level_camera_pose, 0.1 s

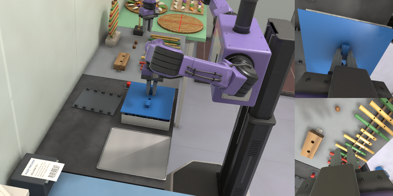R 66 764 1727, 0 100 0, 82 0 57, 18. L 91 847 1254, 0 100 0, 99 0 -16, 15. Base. Camera 926, 5 57 82, 100 -9 0
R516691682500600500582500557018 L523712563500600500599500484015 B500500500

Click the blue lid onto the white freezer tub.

L524715564500600500599500484000
